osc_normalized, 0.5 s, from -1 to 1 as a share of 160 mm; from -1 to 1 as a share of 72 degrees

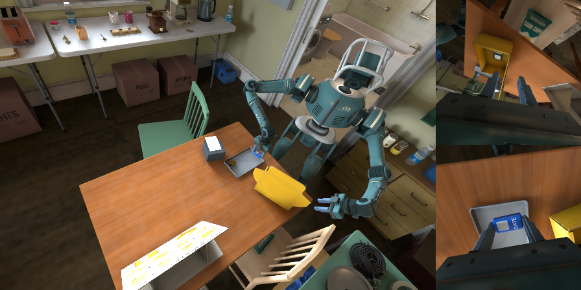R 396 -220 60, 0 1 -100, 21 98 1, 57. L 599 194 215, -6 -59 -81, 100 2 -9, 40. Base. Camera 1362 -53 1147, -59 -28 -76, -58 80 16

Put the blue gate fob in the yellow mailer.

[0.059, 0.163, 0.321, 0.000, -0.002, 0.021, 0.05, 0.000, 0.000, 0.000, 0.000, 0.000, 0.000, 0.27, 0.000, 0.000, 0.000]
